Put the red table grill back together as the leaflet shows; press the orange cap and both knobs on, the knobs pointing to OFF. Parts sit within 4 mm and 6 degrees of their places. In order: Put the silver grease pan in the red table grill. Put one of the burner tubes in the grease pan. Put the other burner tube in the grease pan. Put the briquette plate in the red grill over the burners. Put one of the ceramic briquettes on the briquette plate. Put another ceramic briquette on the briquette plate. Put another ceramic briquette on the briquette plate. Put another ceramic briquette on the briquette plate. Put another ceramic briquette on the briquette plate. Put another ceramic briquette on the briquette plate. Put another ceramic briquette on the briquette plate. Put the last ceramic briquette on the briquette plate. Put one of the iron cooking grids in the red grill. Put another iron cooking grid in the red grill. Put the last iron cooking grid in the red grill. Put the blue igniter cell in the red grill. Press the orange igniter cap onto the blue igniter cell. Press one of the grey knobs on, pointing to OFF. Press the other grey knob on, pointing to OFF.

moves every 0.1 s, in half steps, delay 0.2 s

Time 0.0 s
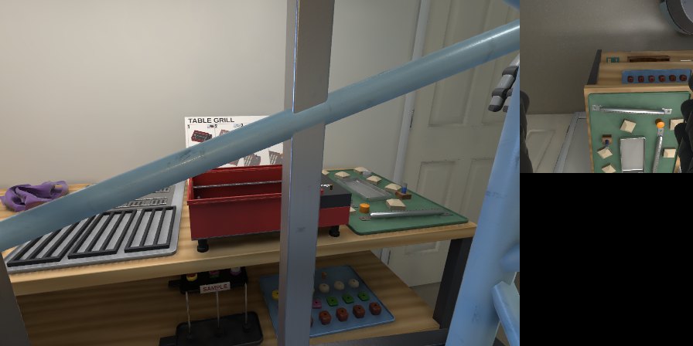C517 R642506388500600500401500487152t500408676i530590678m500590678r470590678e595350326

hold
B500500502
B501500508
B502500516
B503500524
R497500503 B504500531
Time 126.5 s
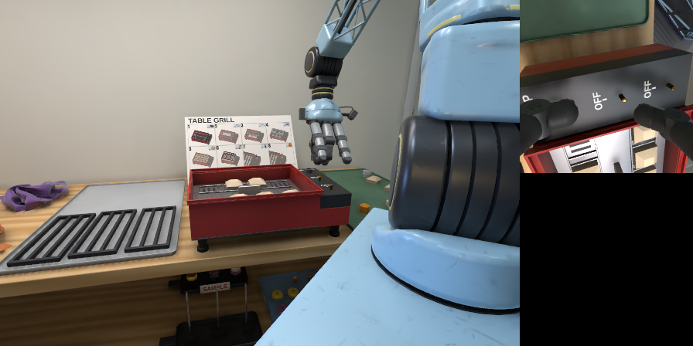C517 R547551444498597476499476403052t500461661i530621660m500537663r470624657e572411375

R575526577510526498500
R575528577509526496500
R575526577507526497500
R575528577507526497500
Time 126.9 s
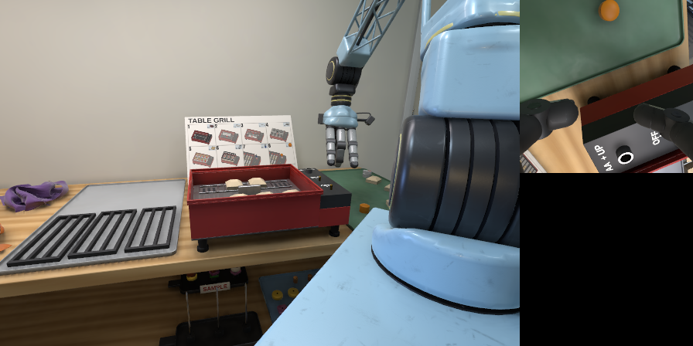C517 R563557460495598481480480404052t500461661i530621660m500537663r470624657e580417384

R575528577509526496500
R573526578509526496500
R573526578507526497500
R573526578507526495500
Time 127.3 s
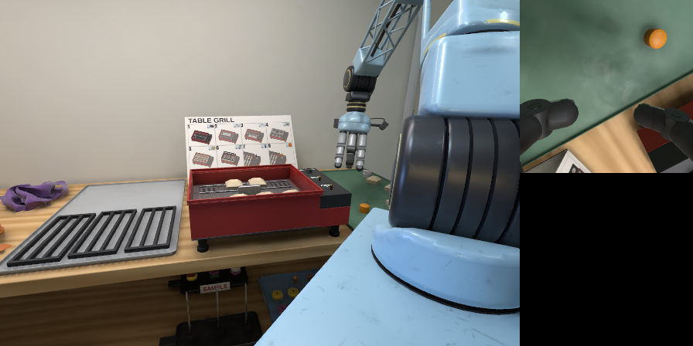C517 R579563476494599487461485409052t500461661i530621660m500537663r470624657e586426394

R574528575507526495500
R572526576508526494500
R573526578508526494500
R571526578507524495500
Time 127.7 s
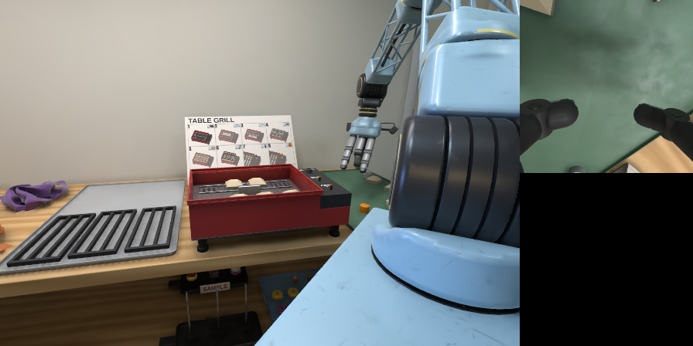C517 R595569493494599491444489418052t500461661i530621660m500537663r470624657e592436404

R567526574505520496500
R564524566505514496500
R548518551505508496500
R532512534
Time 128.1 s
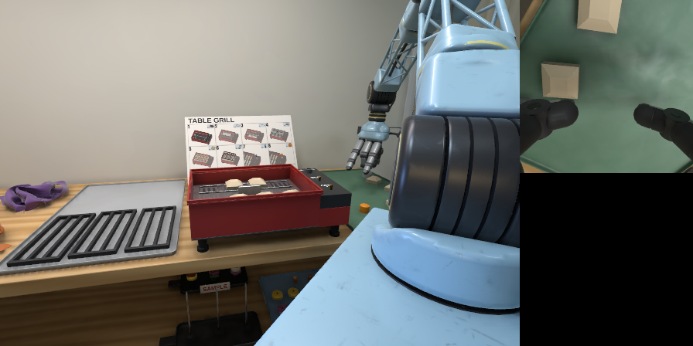C517 R610574509496600495431494428052t500461661i530621660m500537663r470624657e596449414

R515506520
R508502508
R501500502
hold
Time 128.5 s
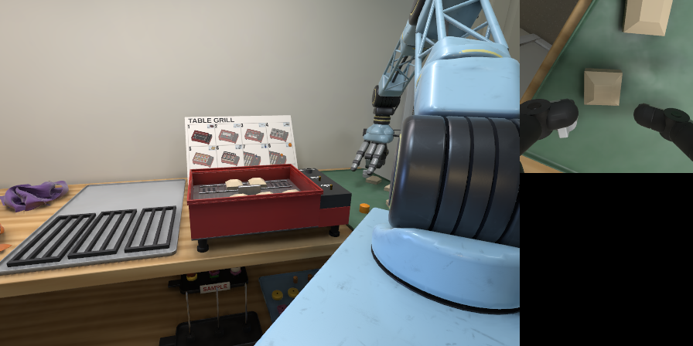C517 R616577515497600497430495429052t500461661i530621660m500537663r470624657e598454417

hold
R500500500
R500502500
R499512498500502500500
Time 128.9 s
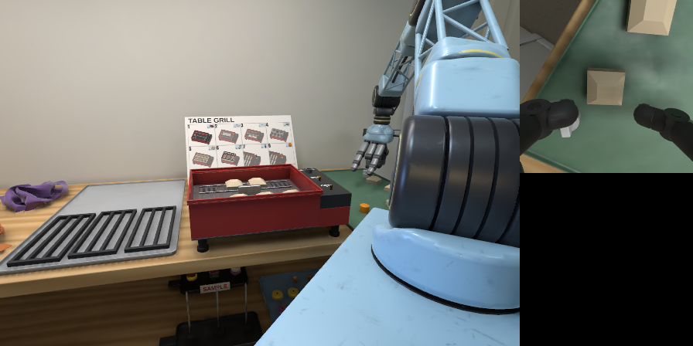C517 R616577516497600497430496429052t500461661i530621660m500537663r470624657e597454417

R501524497
R501542497
R502552499
R500550500501502502500
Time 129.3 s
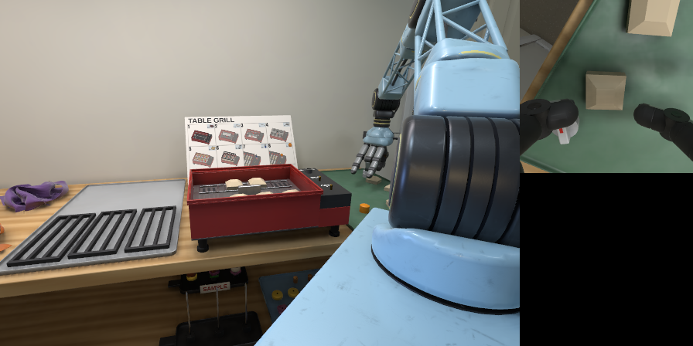C517 R616582515497600497429496430052t500461661i530621660m500537663r470624657e598456418

R500536500t500503497i500503497m500498497
R500520500500500500500t500506497m500495497
R499510498t500505498m500492498
Rm500496499
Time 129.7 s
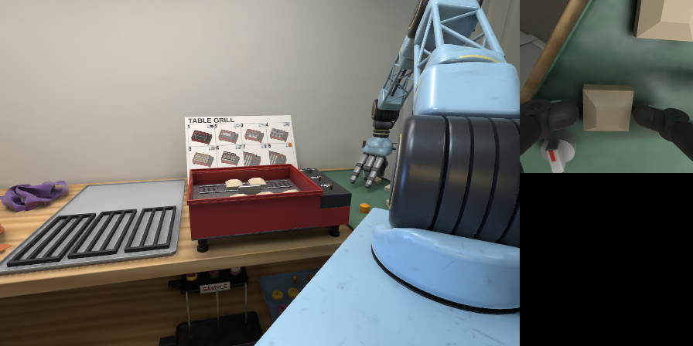C517 R617590515496600497428495430047t500464659i530621660m500534661r470624657e599460420

R500500500t500497502m500499499
R500500500t500500501i500503498m500496498r500498502
Rt500503500i500499501m500492497r500493506
Rt500505499i500494505m500491497r500493506
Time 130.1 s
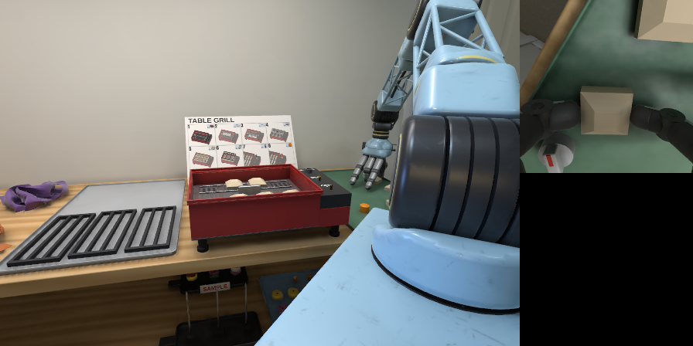C517 R616591515497600497429495430044t500464659i530621661m500532660r470624657e599460420

Rt500505499i500492506r500492506
Rt500506497i500491507m500492498r500492506
Ri500493505r500492506
Ri500493505r500492505
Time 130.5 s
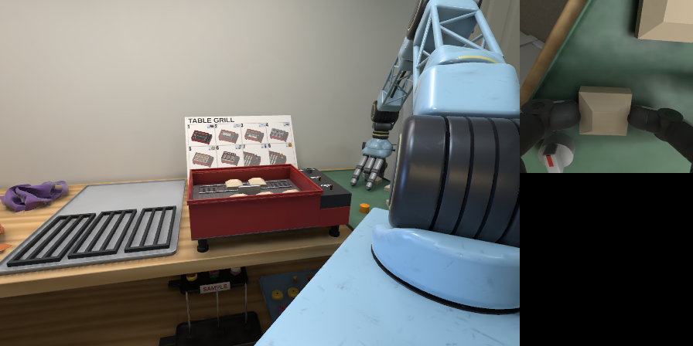C517 R616591515497600497429495430041t500465659i530614666m500529659r470615665e599460420

R500490500i500496503r500492505
R500478500t500505497i500496502r500492505
R497456499i500499501m500491497r500492505
R493434494500498500500r500493504
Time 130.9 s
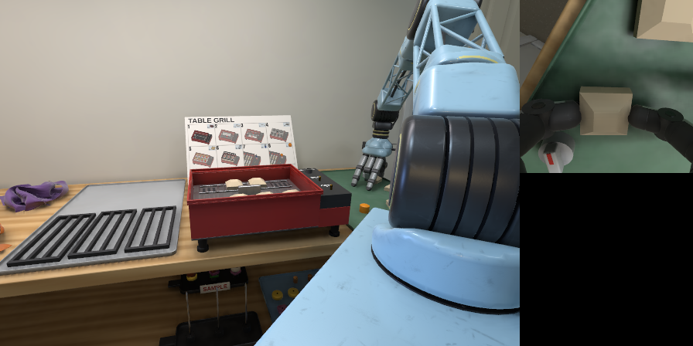C517 R616589515496600497429495430041t500465658i530608670m500530660r470605671e599459420

R483412486500494500500
R470402476498490501500
R452406464497486503500
R436422453497484503500
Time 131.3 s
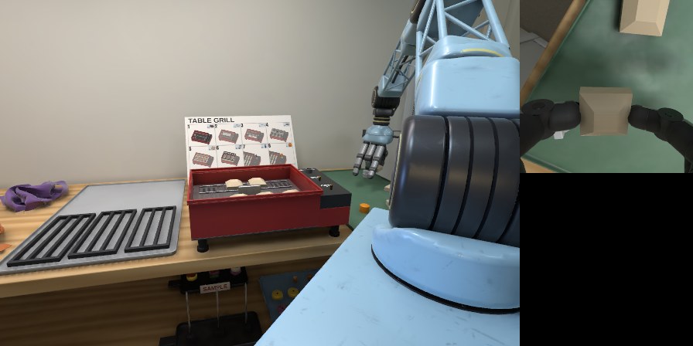C517 R613572512497600497431495427041t500465657i530606671m500530660r470599675e596449413

R423442444496482502500
R414456437494482502500
R410472434494482502500
R412482433495482504500
